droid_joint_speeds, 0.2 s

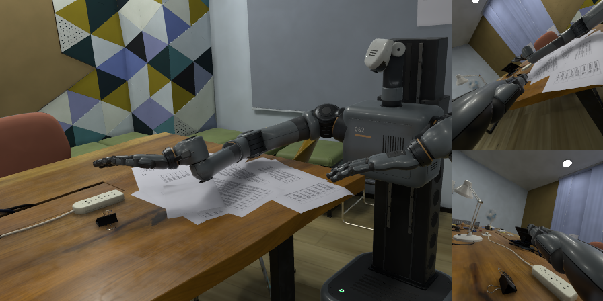R joints 62 51 -48 66 5 -52 101, 849 -368 842, 72 -4 -70, 49 -68 55, 28, tips 58 103 74, 33 143 96, 6 153 102, -22 144 97. L joints 114 104 -116 116 -30 38 125, 500 165 839, 15 -28 -95, -51 80 -31, 28, tips 57 -103 74, 33 -142 97, 6 -153 101, -22 -144 96. Torso joints 336. Camera 1401 624 1258, -66 -70 -29, -71 70 -7

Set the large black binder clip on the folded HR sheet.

[0.25, -0.56, -0.03, -0.64, -0.48, -0.34, 0.70, 0.71, 0.000, 0.000, 0.000, 0.000, 0.000, 0.000, 0.000, 0.000, 0.000, 0.000, 0.000, 0.000, 0.00, 0.00, 0.00, 0.00, 0.01, 0.00, -0.01, 0.71, 0.000, 0.000, 0.000, 0.000, 0.000, 0.000, 0.000, 0.000, 0.000, 0.000, 0.000, 0.000, 0.000]
